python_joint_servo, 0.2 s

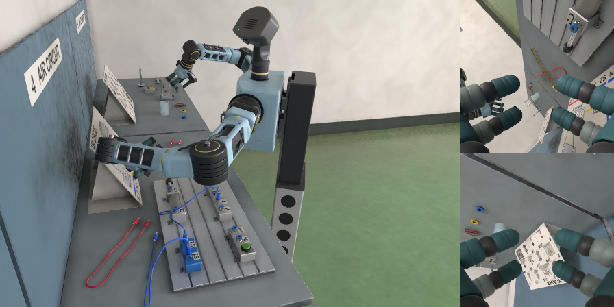R joints 112 70 -94 120 75 -95 -12, 488 -327 1115, 43 -25 -87, 52 86 0, 29, tips 19 -23 109, 19 23 109, -19 23 109, -19 -23 109. L joints 12 87 -19 103 -36 86 58, 361 282 1039, -19 -83 -53, 55 35 -76, 30, tips 19 23 109, 19 -23 109, -19 -23 109, -19 23 109. Torso joints 716. Base. Camera -81 1225 1586, 16 -88 -45, -98 -20 4
right.servo_j([1.947, 1.228, -1.646, 2.096, 1.306, -1.651, -0.210])
right.gripper.move(0.029)
right.move_thumb(0.019, -0.023, 0.109)
right.move_index(0.019, 0.023, 0.109)
right.move_middle(-0.019, 0.023, 0.109)
right.move_ring(-0.019, -0.023, 0.109)
left.servo_j([0.212, 1.522, -0.325, 1.797, -0.623, 1.506, 1.015])
left.gripper.move(0.030)
left.move_thumb(0.019, 0.023, 0.109)
left.move_index(0.019, -0.023, 0.109)
left.move_middle(-0.019, -0.023, 0.109)
left.move_ring(-0.019, 0.023, 0.109)
torso.move(0.716)
base.move(0.000, 0.000, 0.000)

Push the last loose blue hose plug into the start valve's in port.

right.servo_j([1.949, 1.227, -1.644, 2.094, 1.308, -1.654, -0.211])
left.servo_j([0.220, 1.672, -0.496, 1.733, -0.479, 1.497, 1.531])
torso.move(0.715)
